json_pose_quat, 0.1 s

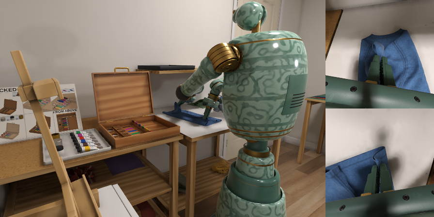R 341 26 50, 10 34 -93, -8 94 33, 5. L 621 9 88, 73 13 -67, -14 -93 -34, 4. Base. Camera -512 951 397, 80 -56 -23, -57 -82 0
{"right": {"position": [0.341, 0.026, 0.050], "rotation": [0.056, -0.030, 0.983, 0.171], "gripper": 0.005}, "left": {"position": [0.621, 0.009, 0.088], "rotation": [0.130, -0.903, 0.134, -0.386], "gripper": 0.004}, "base": [0.000, 0.000, 0.000]}

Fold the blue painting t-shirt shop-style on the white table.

{"right": {"position": [0.341, 0.026, 0.049], "rotation": [0.054, -0.032, 0.983, 0.175], "gripper": 0.004}, "left": {"position": [0.620, 0.008, 0.087], "rotation": [0.132, -0.902, 0.135, -0.388], "gripper": 0.005}}
